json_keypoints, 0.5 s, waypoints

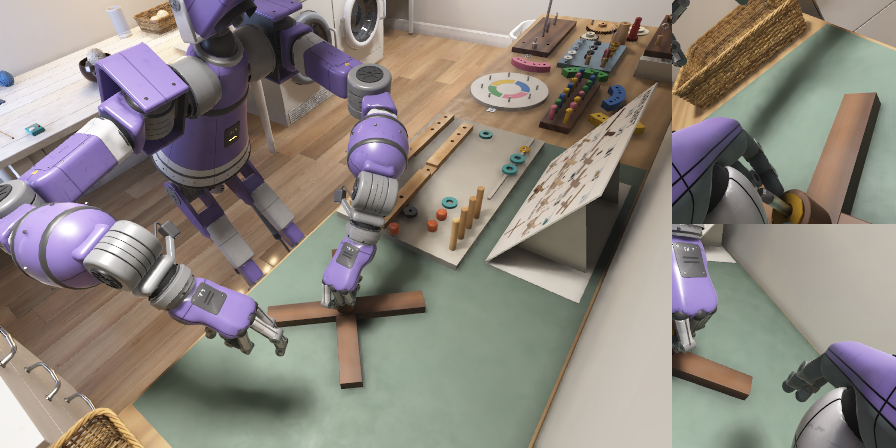R 511 -396 172, 0 0 -100, 91 41 0, 96, tips 15 -12 123, 24 105 124, 6 106 125, -10 40 66. L 539 -189 59, 3 1 -100, -1 100 1, 13, tips 18 -27 107, 18 -65 108, 6 -45 64, -10 -42 57. Base. Camera 876 -542 736, -49 52 -70, 79 61 -10
{"right": {"points": [510.4, -396.1, 292.5, 458.1, -419.7, 172.2, 563.6, -371.6, 172.8], "thumb": [15.1, -12.3, 123.0], "index": [23.7, 105.4, 124.3], "middle": [6.1, 106.3, 125.3], "ring": [-10.2, 40.4, 66.4]}, "left": {"points": [535.6, -191.0, 178.7, 538.9, -172.9, 59.0, 539.1, -205.9, 58.5], "thumb": [17.6, -26.9, 106.7], "index": [17.8, -65.1, 107.7], "middle": [6.0, -44.6, 64.0], "ring": [-9.9, -42.4, 57.1]}, "base": [0.0, 0.0, 0.000]}

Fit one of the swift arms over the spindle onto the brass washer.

{"right": {"points": [510.3, -395.9, 292.8, 457.9, -419.5, 172.5, 563.5, -371.4, 173.1], "thumb": [14.9, -12.0, 123.1], "middle": [5.4, 106.3, 125.3], "ring": [-10.2, 40.4, 66.3]}, "left": {"points": [535.8, -191.0, 178.8, 539.1, -168.7, 59.1, 539.3, -210.1, 58.6], "thumb": [16.6, -21.4, 106.7], "index": [16.8, -71.6, 107.7], "middle": [6.0, -43.5, 72.1], "ring": [-9.9, -40.8, 63.7]}, "base": [0.0, 0.1, 0.000]}
